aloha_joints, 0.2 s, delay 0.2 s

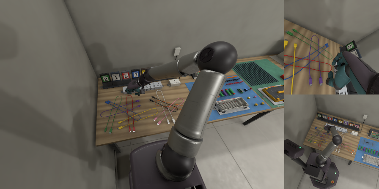R joints 34 42 44 107 15 24 -82, 519 102 116, 3 -1 -100, 42 91 0, 12, tips 17 28 106, 18 66 107, 6 44 75, -10 40 66, -21 39 60. Torso joints 687. Base. Camera 16 139 765, 60 -12 -79, -19 -98 0
[0.597, 0.734, 0.759, 1.862, 0.254, 0.421, -1.424, 0.13, 0.017, 0.028, 0.106, 0.018, 0.066, 0.107, 0.006, 0.044, 0.075, -0.010, 0.040, 0.066, -0.021, 0.039, 0.060, 0.687, 0.000, 0.000, 0.000]

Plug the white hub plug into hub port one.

[0.665, 0.739, 0.772, 1.862, 0.246, 0.455, -1.465, 0.13, 0.018, 0.028, 0.106, 0.018, 0.066, 0.107, 0.006, 0.044, 0.075, -0.010, 0.040, 0.066, -0.021, 0.039, 0.060, 0.687, 0.000, 0.000, 0.000]
